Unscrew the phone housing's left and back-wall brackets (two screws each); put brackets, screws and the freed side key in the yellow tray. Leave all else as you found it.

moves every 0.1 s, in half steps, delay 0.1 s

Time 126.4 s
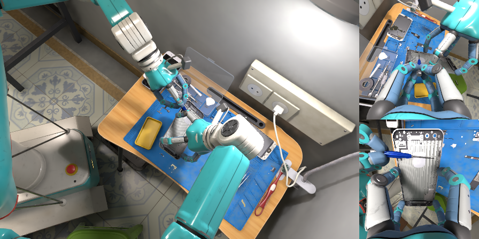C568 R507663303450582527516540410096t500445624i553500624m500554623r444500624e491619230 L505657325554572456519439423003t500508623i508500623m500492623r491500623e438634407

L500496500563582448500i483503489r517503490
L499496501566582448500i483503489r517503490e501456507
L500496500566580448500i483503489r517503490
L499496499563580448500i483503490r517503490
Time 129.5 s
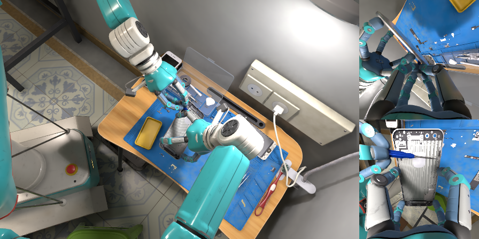C568 R507664303450582527516540410096t500445624i553500624m500554623r444500624e491619230 L506657324559569457436572527003t500508623i508500623m500491623r490500624e438609408

L499494501t500492496i488503493m500511494r513503493
Li488503493r513503493
L502500496i488503493r513503493
Li487503493r513503493
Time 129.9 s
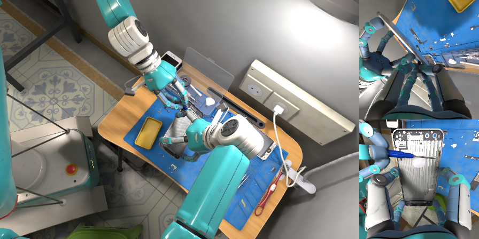C568 R507663303450582527516540410096t500445624i553500624m500554623r444500624e491619230 L506657325559568457436572527003t500508623i509500623m500491623r490500624e438609409

L501500499i487503493r513503493
Li487503493r513503493
Li487503493r513503493
Li487503493r513503493
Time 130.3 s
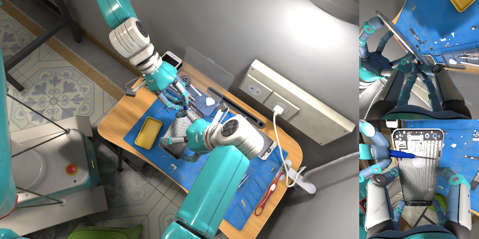C568 R507664303450582527516540410096t500445624i553500624m500554623r444500624e491619230 L507657324559568457436572527003t500508623i509500623m500491623r490500624e438609408

Li487503493r513503493
Li487503493r513503493
L497496500i487503493r513503493
L496494501i487503493r513503493
L494492503i487503493r513503493
Li487503493r513503493
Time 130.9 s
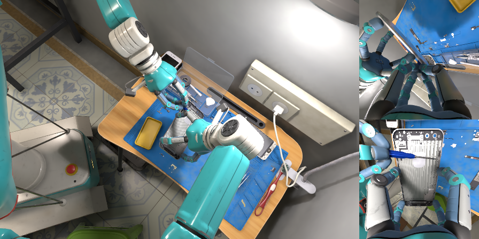C568 R507663303450582527516540410096t500445624i553500624m500554623r444500624e491619230 L506657324559569457436572527003t500508623i509500623m500491623r490500624e438609409

Li487503493r513503493
Li487503493r513503493
Li487503493r513503493
Li487503493r513503493
Li487503493r513503493
Li487503493r513503493
L500498500i487503493r513503493
L501498499i487503493r513503493
L501500499i487503493r513503493
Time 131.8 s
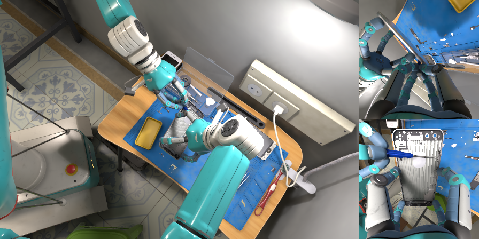C568 R507663303450582527516540410096t500445624i553500624m500554623r444500624e491619230 L506657325559568457436572527003t500508623i509500623m500491623r490500624e438609409

L501500499i487503493r513503493
L500500497i487503493r513503493
Li487503493r513503493
Li487503493r513503493
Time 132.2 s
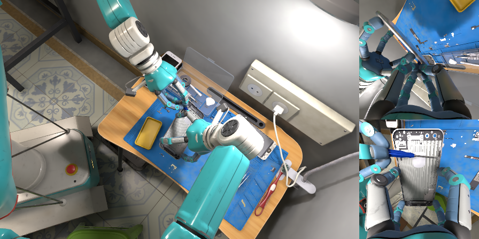C568 R507664303450582527516540410096t500445624i553500624m500554623r444500624e491619230 L506657324559568457436572527003t500508623i509500623m500491623r490500624e438609408

Li487503493r513503493
Li487503493r513503493
Li487503493r513503493
L499496501i487503493r513503493
L497494503t500491495i487503492m501512493r513503492
L496494501t500492495i487503493m501511494r513503493
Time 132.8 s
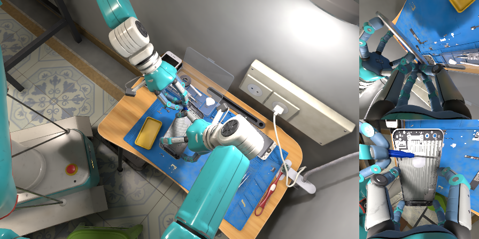C568 R507664303450582527516540410096t500445624i553500624m500554623r444500624e491619230 L506657325559569457436572527003t500508623i509500623m500491623r490500624e438609408

L497494500i487503493r513503493
L500496500i487503493r513503493
L501500499i487503493r513503493
L503502497i487503493r513503493
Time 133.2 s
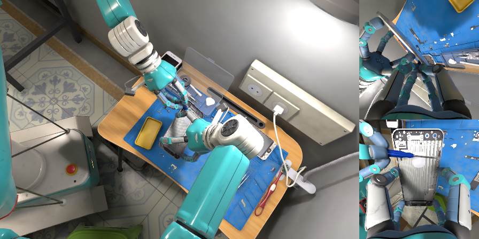C568 R507663303450582527516540410096t500445624i553500624m500554623r444500624e491619230 L506657325559568457436572527003t500508623i509500623m500491623r490500624e438609409

Li487503493r513503493
L499496499i487503493r513503493
Li487503493r513503493
Li487503493r513503493
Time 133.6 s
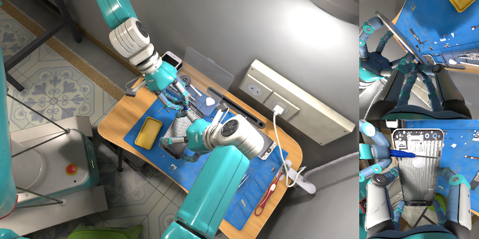C568 R507664303450582527516540410096t500445624i553500624m500554623r444500624e491619230 L506657324559569457436572527003t500508622i509500623m500491623r490500624e438609408

Li487503493r513503493
Li487503493r513503493
L497496500i487503493r513503493
L496494501i487503493r513503493
L496492504i487503493m501512493r513503493
Li487503493r513503493
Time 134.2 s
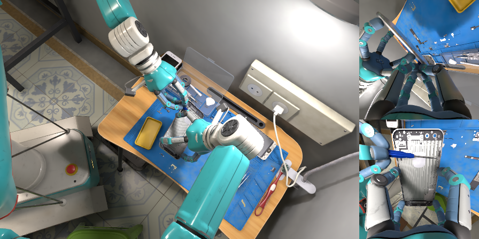C568 R507663303450582527516540410096t500445624i553500624m500554623r444500624e491619230 L506657325559568457436572527003t500508622i509500623m500491623r490500624e438609409

Li487503493r513503493
Li487503493r513503493
Li487503493r513503493
Li487503493r513503493
Li487503493r513503493
Li487503493r513503493
L499498499i487502493r513503493
L500498497i487502493r513503493
L502500496t500493496i487502492r513503493
L502500496i487502492r513503493
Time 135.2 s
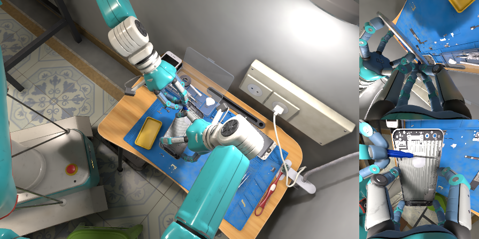C568 R507663303450582527516540410096t500445624i553500624m500554623r444500624e491619230 L506657325559569457436572527003t500508622i509500623m500491623r490500624e438609409

Li487502493r513503493
Li488502493r513503493
Li488503493r513503493
Li487503493r513503493
Li487503493r513503493
Li487503493r513503493
L500498500i487503493r513503493
Li487503493r513503493
L500500497487484509500i487503493r513503493
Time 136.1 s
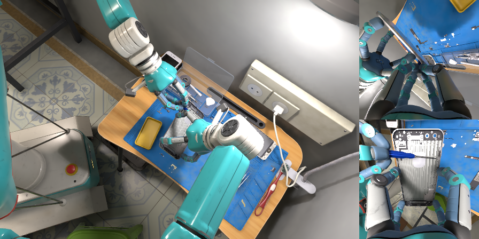C568 R507664303450582527516540410096t500445624i553500624m500554623r444500624e491619230 L506657324559568457436572527004t500509623i509500623m500491623r490500624e438609408

L500500497462452529500i487503493r513503493
L500500500442428547500t500492495i487503492m501512493r514503492
L500498500432418553500t500491495i485503491m501514492r515503491
L500498500431416555500t500490494i484503490m501516490r517503490
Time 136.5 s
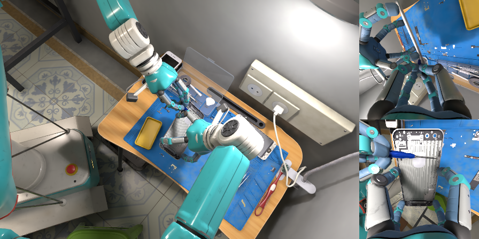C568 R508664303450582527516539409096t500445624i553500624m500554623r444500624e491619230 L506657324558569458421560489003t500509622i509500623m500492623r490500624e439614408

L500498500432416553500i483503490r517503490e503536494
L499498499432416553500i483503490m501516490r517503490
L499498499432416553500i483503490r517503490
L500498500431416555500i483503490m501516490r517503490
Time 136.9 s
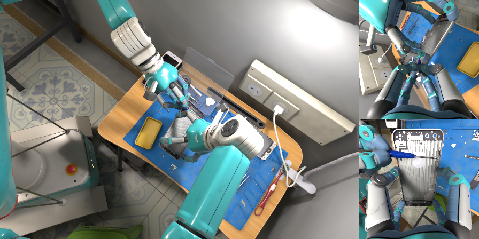C568 R507664303450582527516540409096t500445624i553500624m500554623r444500624e491619230 L506657324556571458436506423003t500508622i508500623m500492623r491500623e439622408

L499498499432416553500i483503490r517503490
L499498499432416553500i483503490r517503490
L499498499432418553500i483503490r517503490
L500500500432416556500i483503490r517503490
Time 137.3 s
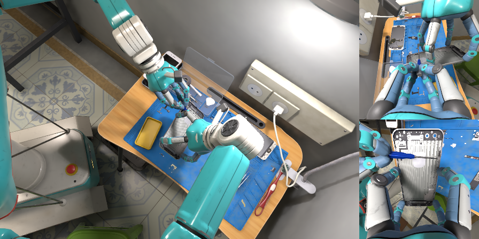C568 R507664303450582527516540409096t500445624i553500624m500554623r444500624e491619230 L506657324554572456500448414003t500508622i508500623m500492623r491500623e438632407

L499498499432416556500i483503490r517503490
L500498497432416553500i483503490r517503490
L500498497432416553500i483503490r517503490
L499498499434416555500i483503490r517503490
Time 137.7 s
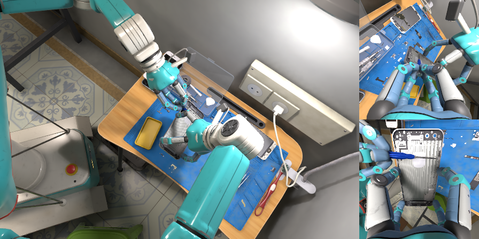C568 R507664303450582527516540409096t500445624i553500624m500554623r444500624e491619230 L506657324553571454565430468003t500508622i508500623m500492623r491500623e437641404

L499498499434416555500i483503490r517503490
L499498496432416553500i483503490r518503490
L500498497432416553500i483503490r518503490
L500498497432418553500i483503490r518503490
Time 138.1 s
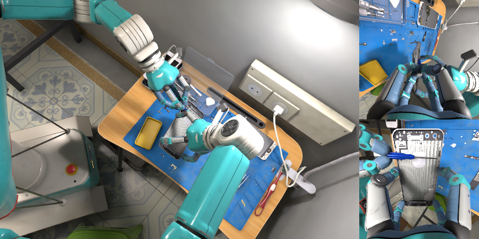C568 R507664303450582527516539409096t500445624i553500624m500554623r444500624e491619230 L506657324555569453582465545003t500508622i508500623m500492623r491500623e436651399

L500498497432418553500i483503490r518503490
L497496500444432545500i483503489r518503489
L494490503470464524500i483503489r518503489
L494488503504504496500t500491495i485503491m501513492r515503491
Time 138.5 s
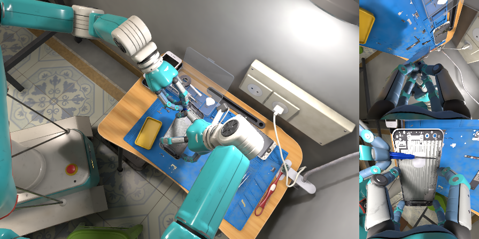C568 R507664303450582527516540409096t500445624i553500624m500554623r444500624e491619230 L506657324557567453544523587003t500508622i508500623m500492623r491500624e434661392

L496492501537544469500t500493496i488503493m501511494r513503493
L497496500558570453500i488503493r513503492
L499496501565580449500i487503493r513503492
L499496501565580447500t500492496i487503492r514503492
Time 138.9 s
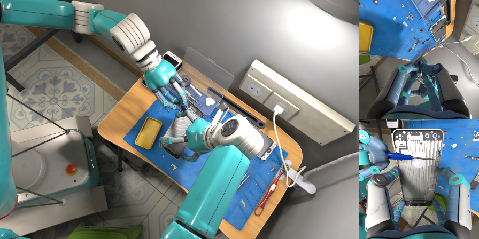C568 R507663303450582527516540410096t500445624i553500624m500554623r444500624e491619230 L505657325556568453566498575004t500509622i509500623m500491623r490500624e434657396

L499496501565580447500t500491495i485503491m501514492r515503491
L499496499563580448500t500490495i484503490m501515491r517503490
L500496500565580449500t500490494i483503489m501516490r518503489
L499498501566580448500i483503489m501516490r518503489
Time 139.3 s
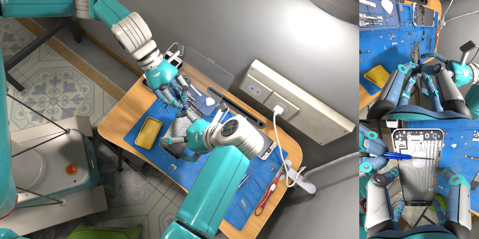C568 R507663303450582527516540410096t500445624i553500624m500554623r444500624e491619230 L505656325554569453582445514003t500508622i508500623m500492623r490500623e436647403

L499496501565580447500t500490494i483503490m501516490r518503489
L499496499565582447500i483503490r518503489
L500496500565582447500i483503490r518503489
L500496500565580449500i483503490r518503490
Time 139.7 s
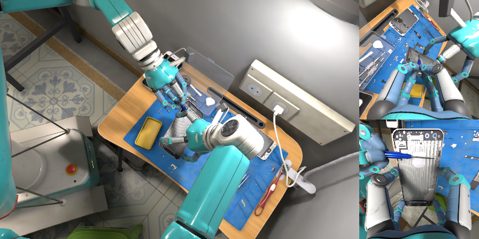C568 R507663303450582527516540410096t500445624i553500624m500554623r444500624e491619230 L505656325554571455543431442003t500508622i508500623m500492623r491500623e438637406

L499496501565580449500i483503490r518503490
L499496499565580447500i483503489r518503489
L500496500565580447500i483503489r518503489e501456507
L500496500566580448500i483503490r518503489
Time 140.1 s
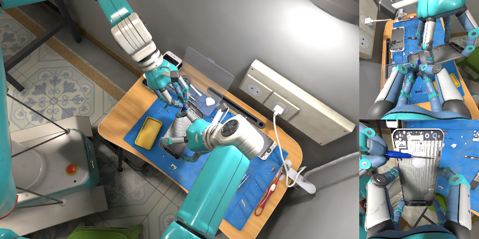C568 R507663303450582527516540410096t500445624i553500624m500554623r444500624e491619230 L506656325555572457475465410003t500508622i508500623m500492623r491500624e438628408

L499496501565580449500i483503490r518503489
L499498499565580449500i483503490r518503489
L499496499565580447500i483503490r518503489
L499496499565582447500i483503490r518503489
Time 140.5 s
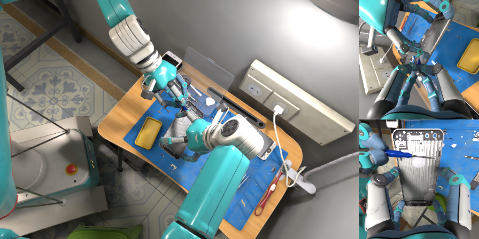C568 R507664303450582527516540410096t500445624i553500624m500554623r444500624e491619230 L506656325557571459425524438003t500508622i508500623m500492623r491500623e438620409

L497496500566582448500i483503490r518503489
L499496501559572455500i483503490r518503489
L500496500546556464500i483503490r518503489e499468499
L500498500530536476500t500491496i485503492m501514493r516503491
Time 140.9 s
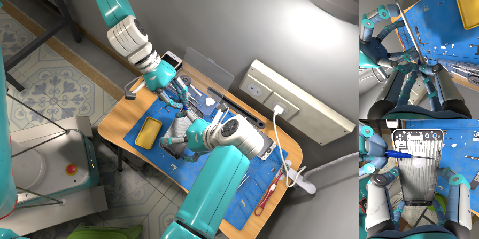C568 R507663303450582527516540410096t500445624i553500624m500554623r444500624e491619230 L506656325559569457426567507003t500508622i508500623m500492623r491500623e438612409

Lt500493496i488503493m501511494r513503492
L497496500503504497500i487503493m501511494r513503493
Li487503493m501511494r513503493
Li487503493m501511494r513503493
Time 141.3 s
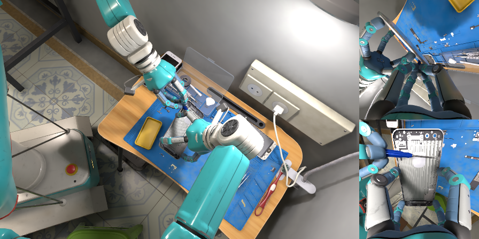C568 R507663303450582527516540410096t500445624i553500624m500554623r444500624e491619230 L506656325559568457436572527004t500508623i509500623m500491623r490500624e438610409

Li487503493m501511494r513503493
Li487503493m501511494r513503493
Li487503493m501511494r513503493
L500500497i487503493m501511494r513503493
L502502496i487503493m501511494r513503493
L503502497i487503493m501511494r513503493
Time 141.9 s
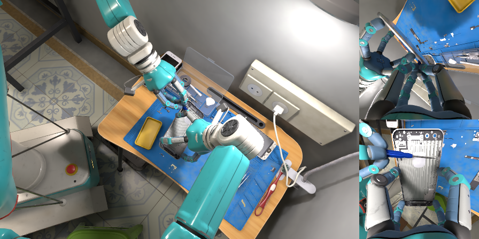C568 R507663303450582527516540410096t500445624i553500624m500554623r444500624e491619230 L506657325559568457436572527004t500509623i509500623m500491623r490500624e438610409

L501500499i487503493m501511494r513503493
Li487503493m501511494r513503493
Li487503493m501511494r513503493
Li487503493m501511494r513503493
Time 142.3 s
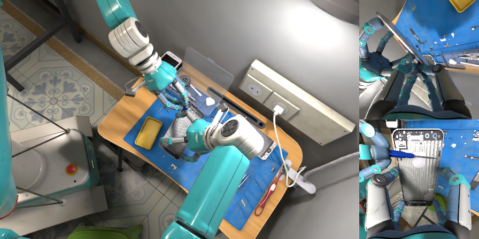C568 R507664303450582527516540410096t500445624i553500624m500554623r444500624e491619230 L506657324559568457436572527004t500508623i509500623m500491623r490500624e438610409

Li487503493m501511494r513503493
Li487503493m501511494r513503493
Li487503493m501511494r513503493
L499496499i487503493r513503493
L497494500i487503493r513503493
L496492501i487503493r513503493
Li487503492r513503492
L500498500i487503492r513503492
L503500497i487503493m501512494r513503493
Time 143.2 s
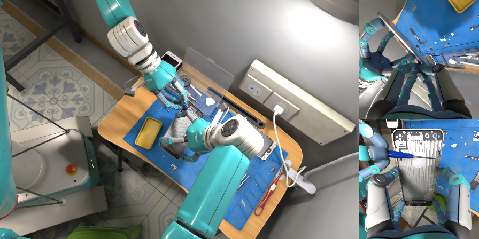C568 R507663303450582527516540410096t500445624i553500624m500554623r444500624e491619230 L506657325559568457436572527004t500509623i509500623m500491623r490500624e438610409

Li487503493m501512494r513503493
Li487503493r514503493
L499498499i487503493r514503493
Li487503493r514503493
Li487503492m501512493r514503492
Li487503492m501512493r513503492
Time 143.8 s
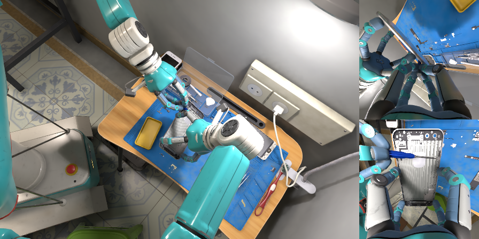C568 R507664303450582527516540410096t500445624i553500624m500554623r444500624e491619230 L506657324559568457436572527004t500509623i509500623m500491623r490500624e438610409

Li487503492m501512493r513503492
L500498500i487503493r513503492
L500500500i487503493m501511493r513503492
L501500499488484511500i488503493r513503493
L500498497463452531500i487503492m501512493r514503492
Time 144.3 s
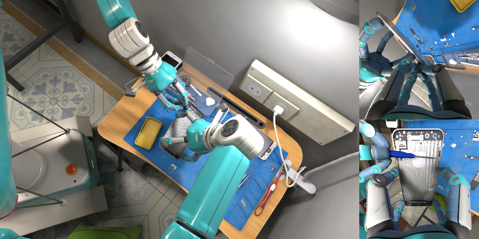C568 R507664303450582527516540410096t500445624i553500624m500554623r444500624e491619230 L506657324559568457436572527003t500509623i509500623m500492623r490500623e438610409

L499498499440428547500t500492495i485503491m501514492r516503491
L500500500432418553500t500491495i484503490m501516491r517503490
L500498500432416553500t500490495i483503490m501517490r518503489
L499498499432416553500i483503490m501516490r518503489
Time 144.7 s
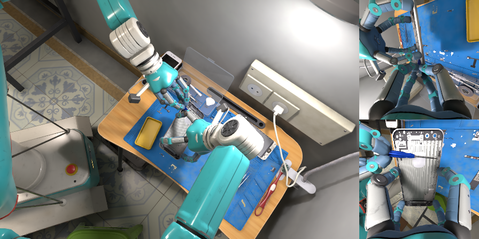C568 R507664303450582527516539409096t500445624i553500624m500554623r444500624e491619230 L506657324558570458418549469003t500508622i508500623m500492623r490500623e439617409

L500498500432416553500i483503490m501516490r518503489
L500498500434416555500i483503490m501516490r518503489
L499498499431416555500t500490494i483503490m501516490r518503489
L499500499431416555500i483503490m501516490r518503489
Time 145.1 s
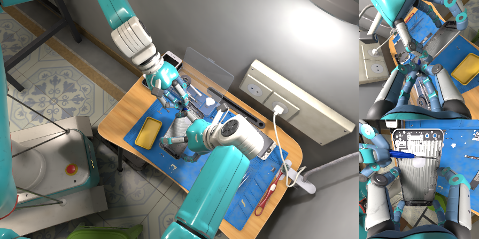C568 R507664303450582527516539409096t500445624i553500624m500554623r444500624e491619230 L506657324556572458449490415003t500508623i508500623m500492623r490500623e439626407

L499500499432416553500i483503490m501516490r518503489
L499498499434416555500i484503490m501516490r518503489e498536491
L499498499432416553500i483503490m501516490r518503489
L499498499432416553500i483503490m501516490r518503489
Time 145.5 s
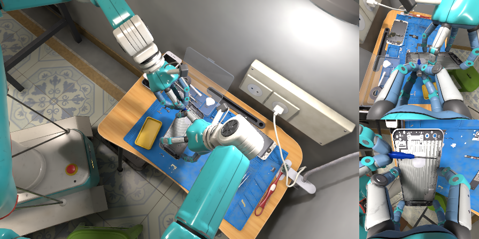C568 R507664303450582527516539409096t500445624i553500624m500554623r444500624e491619230 L506658324554572456518439423003t500508623i508500623m500492623r490500623e438635406

L499498499434416555500i483503490m501516490r518503489
L500498497432416556500i483503490r518503489
L500498497431416555500i484503490r518503489
L499498499432416553500i484503490r518503489
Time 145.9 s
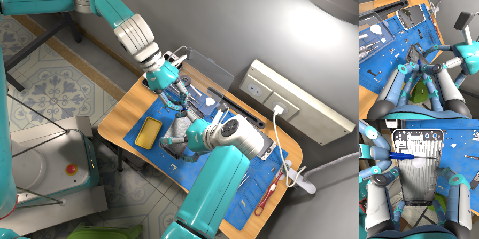C568 R507664303450582527516540409096t500445624i553500624m500554623r444500624e491619230 L506657324553571453575435488003t500508622i508500623m500492623r490500623e437644403

L497498497432418553500i484503490r518503489
L500498497432418553500i484503490r518503489
L500498497434416555500i484503490r518503489
L500498497434416555500i484503490r518503489
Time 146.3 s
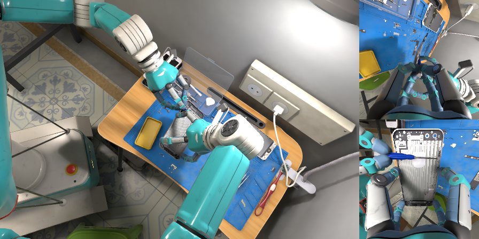C568 R507664303450582527516539409096t500445624i553500624m500554623r444500624e491619230 L506657324556568452577480561003t500508622i508500623m500492623r490500623e435655397

L497494500445432544500i484503490r518503489
L494492503470464524500i484503490r518503489
L494490503503504497500t500492495i486503492m500514492r516503491
L496492501537546469500t500493497i488503494m500511494r513503493
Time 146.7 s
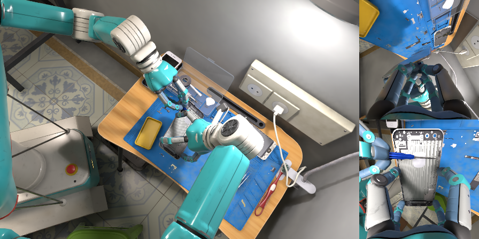C568 R507663303450582527516540410096t500445624i553500624m500554623r444500624e491619230 L506657324557567453540527588003t500508622i508500623m500492623r490500623e434662391

L499494501558570453500t500493496i488503493r513503493
L499496501563578448500i488503493r513503493
L497496500565580447500t500492495i487503492m500512493r514503492
L499496501565582447500t500491495i485503491m500514492r516503491
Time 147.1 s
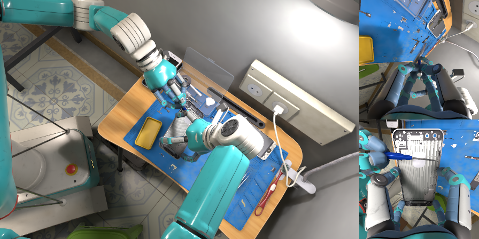C568 R507663303450582527516540410096t500445624i553500624m500554623r444500624e491619230 L505656325556568453575483564004t500509623i509500623m500492623r490500623e435655398

L499496501566580448500t500490494i484503490m500515491r517503490
L499498501565580449500i483503490m500516490r518503489
L499498499563580448500i483503490r518503489
L500498500563580448500t500490494i483503490r518503489
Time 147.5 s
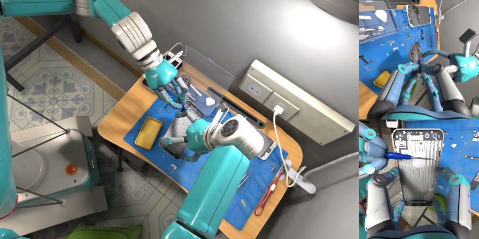C568 R507663303450582527516540410096t500445624i553500624m500554623r444500624e491619230 L505656325554570453577437494003t500508622i508500623m500492623r490500623e437644404

L500496500565580447500i483503490r518503489
L500494500565580447500i483503490r518503489
L497496500566580448500i483503490r518503489
L499496501566580448500i483503490r518503489
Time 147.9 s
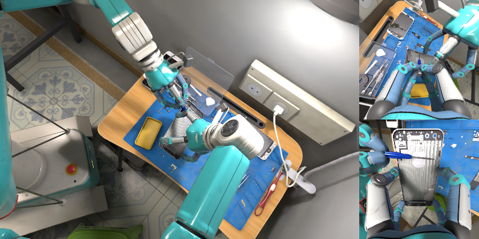C568 R507663303450582527516540410096t500445624i553500624m500554623r444500624e491619230 L505657325554571455527435429003t500508622i508500623m500492623r490500623e438635407

L500496500563582448500i483503490r518503489
L500496500563582448500i483503490r518503490
L499496499566580448500i483503490r518503490
L499496499566580448500i483503490r518503490
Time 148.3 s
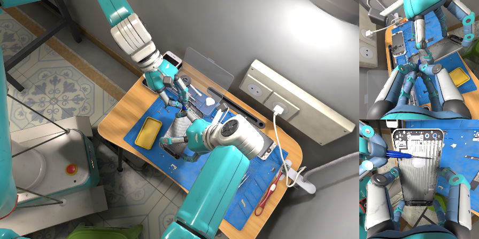C568 R507664303450582527516540410096t500445624i553500624m500554623r444500624e491619230 L506656325555572457459479411003t500508622i508500623m500492623r490500623e438627408

L499496499565580447500i483503490r518503489
L499498501563580448500i483503490r518503489e497460506
L499496501566580448500i483503489r518503489
L499496499566580448500i483503489r518503489
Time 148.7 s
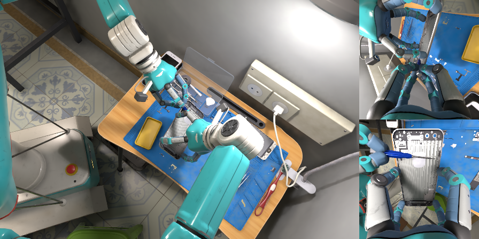C568 R507663303450582527516540410096t500445624i553500624m500554623r444500624e491619230 L506657325558570458420538454003t500508622i508500623m500492623r491500623e438619409

L499498499558572453500i483503489r518503489
L500496500546556464500i483503490r518503489
L499496499530536476500t500491495i486503492m500514492r516503491
L499496499515516489500t500493496i488503493m500511494r513503492
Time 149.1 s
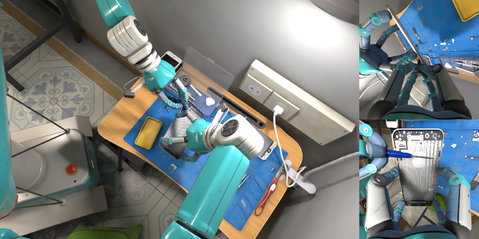C568 R507664303450582527516540410096t500445624i553500624m500554623r444500624e491619230 L506656325559568457431570518003t500508622i508500623m500492623r491500623e438612409

Li488503493r513503492
L497496500500500500500i488503493r513503493
Li488503493r513503493
L500498500i488503493r513503493
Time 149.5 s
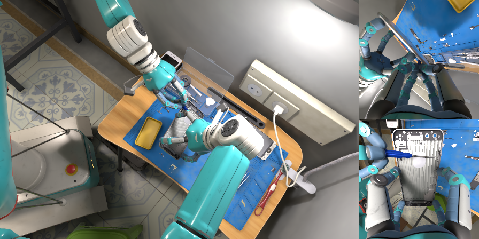C568 R507663303450582527516540410096t500445624i553500624m500554623r444500624e491619230 L506656325559568457436572527004t500509622i509500623m500492623r490500623e438611409

Li488503493r513503493
Li488503493r513503493
Li488503493r513503493
L499498499i488503493r513503493
L500500497i488503493r513503493
L503502497i488503493r513503493
